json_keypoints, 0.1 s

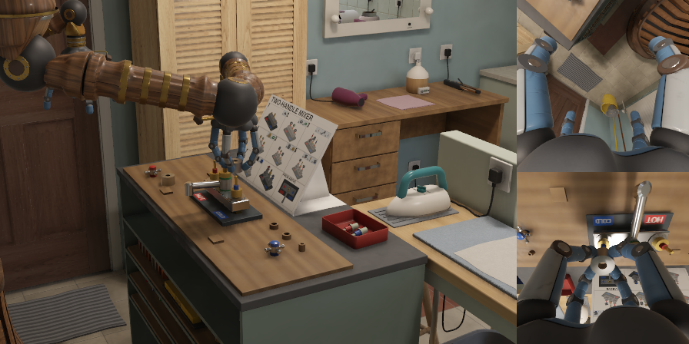R 657 -25 180, -1 -1 -100, 71 70 -1, 38, tips 0 -29 178, 28 0 178, 0 29 178, -29 0 178. L 343 488 282, 0 0 -100, 0 -100 0, 195, tips 0 110 179, 110 0 179, 0 -110 179, -110 0 179. Base. Camera -132 -1830 884, 40 85 -35, 90 -43 -1
{"right": {"points": [658.4, -24.0, 300.3, 636.8, -45.1, 180.7, 677.9, -4.6, 180.0], "thumb": [0.0, -28.8, 178.0], "index": [28.0, -0.4, 178.3], "middle": [0.2, 28.5, 178.5], "ring": [-29.4, -0.2, 178.4]}, "left": {"points": [343.0, 487.7, 402.5, 342.7, 379.8, 282.7, 342.6, 595.2, 282.2], "thumb": [0.0, 109.7, 178.8], "index": [109.8, 0.0, 178.8], "middle": [0.0, -109.8, 178.8], "ring": [-109.8, 0.0, 178.8]}, "base": [0.0, 0.0, 0.000]}

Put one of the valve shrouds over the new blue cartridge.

{"right": {"points": [659.0, -23.4, 268.9, 644.0, -38.4, 148.9, 674.4, -8.4, 148.9], "thumb": [0.0, -17.3, 172.6], "index": [11.2, -0.2, 169.9], "middle": [0.0, 10.6, 169.8], "ring": [-11.1, -0.2, 169.8]}, "left": {"points": [342.8, 486.8, 402.9, 342.5, 378.7, 283.2, 342.4, 594.1, 282.6]}, "base": [0.0, 0.1, 0.000]}
